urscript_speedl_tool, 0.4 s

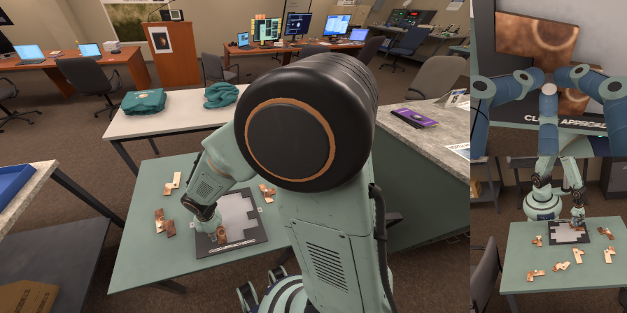R -90 627 220, 3 100 1, 99 -2 -12, 12, tips 0 -13 146, 12 7 146, -13 7 146. Base. Camera 663, 0 71 70, 100 0 0

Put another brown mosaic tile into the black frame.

speedl(in_tool([0.000, 0.000, 0.000, 0.00, 0.00, 0.00]), a=5)
rq_move(217)
set_thumb([0.000, -0.010, 0.002])
set_index([0.006, 0.003, 0.003])
set_middle([-0.005, 0.004, 0.003])
set_base([0.000, 0.000, 0.000])
